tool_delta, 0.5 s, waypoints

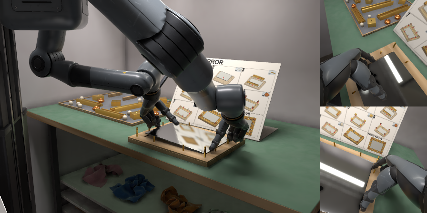R 208 359 943, -23 95 23, 70 -1 71, 72, tips 18 -20 118, 28 95 126, 6 43 75, -13 40 67. L 18 339 1062, 56 83 1, 62 -41 -66, 65, tips 17 13 122, 28 -93 126, 6 -43 75, -13 -40 67. Base. Camera 393, 0 25 97, 100 -1 0

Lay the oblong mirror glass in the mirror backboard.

R497501500500500500502t497503501i501510497m500500500r500500500 L501498499500500500504t500500500i501489497m500500500r500500501 B500500500
